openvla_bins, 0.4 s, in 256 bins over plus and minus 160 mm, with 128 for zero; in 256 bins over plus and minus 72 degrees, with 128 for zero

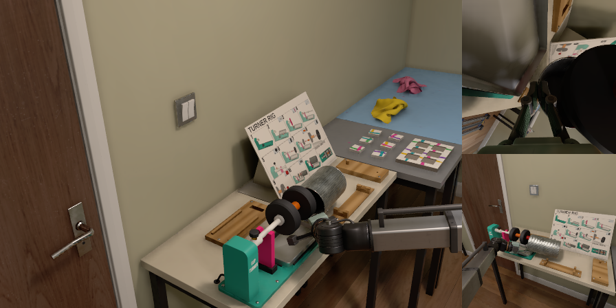R 259 204 1482, -1 -7 100, -40 -91 -7, 6. Camera 915, -5 -89 -45

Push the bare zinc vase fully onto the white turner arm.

125 130 127 128 128 128 0
